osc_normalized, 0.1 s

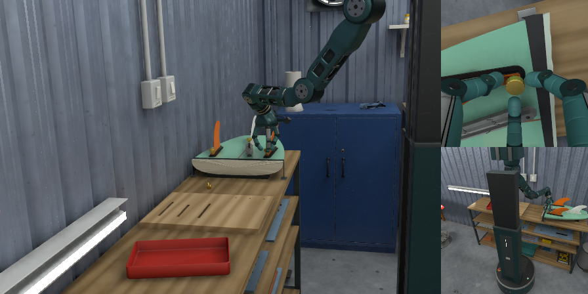R 435 -298 120, 2 -1 -100, 72 70 1, 33, tips 0 -25 152, 21 12 152, -21 12 152. Base. Camera 202 1680 587, 21 -95 -22, -98 -20 -4

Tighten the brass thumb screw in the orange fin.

[-0.004, 0.001, -0.005, 0.006, 0.006, 0.340, 0.56, 0.000, 0.000, 0.000, 0.000, 0.000, 0.000, 0.000, 0.000, 0.000, 0.000, 0.000, 0.000]
